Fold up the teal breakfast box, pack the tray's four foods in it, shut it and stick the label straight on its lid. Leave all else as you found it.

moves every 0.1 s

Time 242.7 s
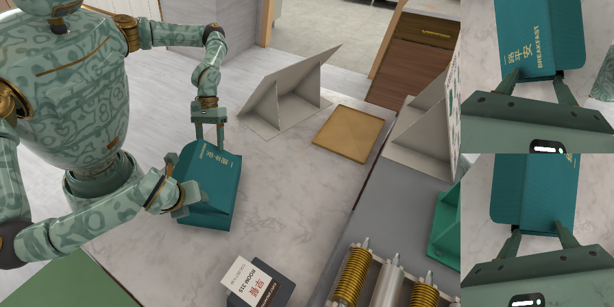C545 R477648354522586547594469512068e398620312 L485649407503586448416531546069e486599507

hold
hold
L497496503505499505500
L495491506509497510509
L494485508513495514500
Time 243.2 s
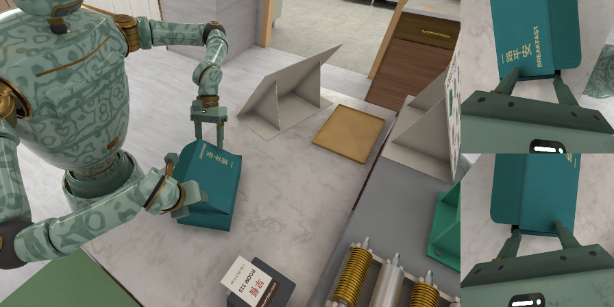C545 R477648354521586547594470512068e398620312 L484647408498589454414522546078e487596505

L492481507516493516517
L489481495519491513500
L487484482521488507508
L488491471521487500500
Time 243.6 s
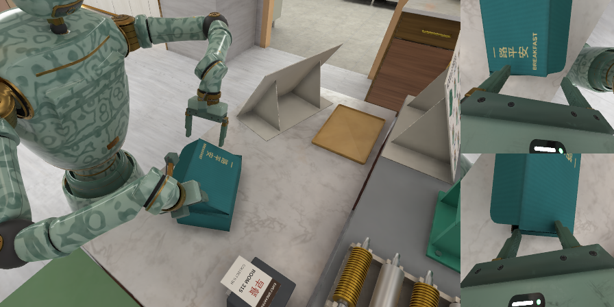C545 R477648354521586547595470512068e398620312 L480641406486597478407494535103e490584490

L489498467520488496500
L492504472516490496500
L496508481510493496500
L502510490504496494500
